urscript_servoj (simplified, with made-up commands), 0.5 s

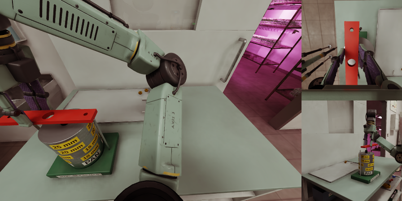R joints 16 115 -44 108 128 -108 -157, 436 274 299, 0 21 -98, 100 -1 -1, 37. Torso joints 609. Base. Head -3 40. Camera 241 -4 488, 76 -4 -64, -5 -100 0
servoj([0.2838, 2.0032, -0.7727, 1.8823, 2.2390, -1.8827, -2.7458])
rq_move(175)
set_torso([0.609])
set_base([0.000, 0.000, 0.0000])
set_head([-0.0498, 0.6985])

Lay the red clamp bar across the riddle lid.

servoj([0.2314, 2.0115, -0.8021, 1.8753, 2.2207, -1.8634, -2.7258])
rq_move(255)
set_head([-0.0518, 0.6982])
